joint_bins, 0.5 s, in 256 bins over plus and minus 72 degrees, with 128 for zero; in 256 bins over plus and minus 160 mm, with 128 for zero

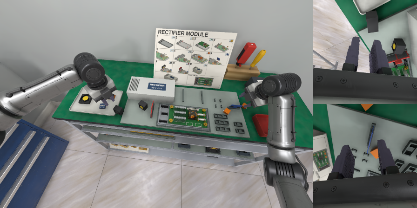R joints 31 38 2 101 36 -115 85, 528 -469 105, 28 -7 -96, -95 -15 -27, 43. L joints 89 38 -86 95 90 -94 -82, 555 180 151, 0 0 -100, 64 -76 0, 21. Torso joints 278. Camera 230 -6 584, 55 -5 -84, -9 -100 0

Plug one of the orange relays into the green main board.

144 143 108 94 147 128 204 117 128 128 128 128 128 128 128 58 127
